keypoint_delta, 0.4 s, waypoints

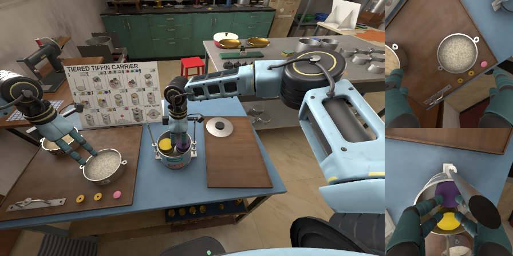R -56 470 355, -7 100 -7, 12 -6 -99, 19, tips 19 -16 130, 19 19 131, -19 18 131, -19 -19 131. L -385 405 280, 0 100 0, 84 0 -55, 112, tips 19 82 121, 19 -84 120, -19 -84 120, -19 84 120. Base. Head -15 48. Camera 581, 0 74 67, 100 0 0

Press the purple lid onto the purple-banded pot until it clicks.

R502469504498501506500499487t500490504i500500500m500500500r500500500 L500501502500499499500499499t500502498i500499500m500499500r500500500 B500500500
